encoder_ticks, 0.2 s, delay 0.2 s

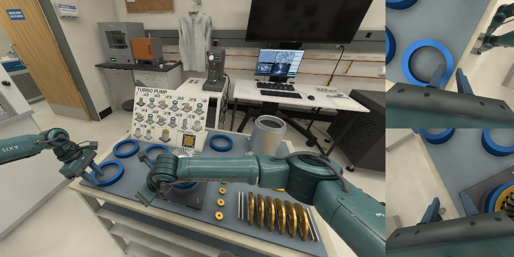R joints 76 -7 -97 88 -117 60 30, 366 218 85, 15 44 -88, 94 -33 0, 50. L joints 83 83 -104 88 -69 65 -83, 401 458 60, 6 -33 -94, -98 -18 0, 32. Torso joints 462. Base. Head 11 34. Camera 116 18 548, 81 16 -57, 20 -98 0
2915,1972,948,3049,717,2728,2385,50,2988,2988,866,3048,1263,2785,1108,32,462,0,0,2048,2178,2440

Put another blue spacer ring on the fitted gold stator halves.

2914,1973,949,3050,717,2727,2386,50,2979,2983,863,3044,1266,2774,1106,32,462,0,0,2048,2178,2440
